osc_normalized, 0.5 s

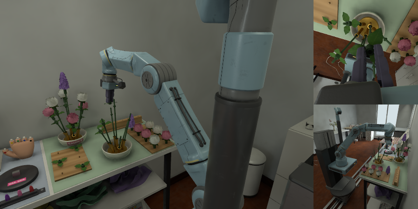R 639 76 243, -4 14 -99, 42 -89 -15, 13. Base. Camera -179 392 534, 76 -55 -35, -59 -81 0

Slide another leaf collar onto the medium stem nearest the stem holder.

[-0.010, 0.002, -0.056, 0.000, 0.000, 0.000, 1.00, 0.000, 0.000, 0.000]
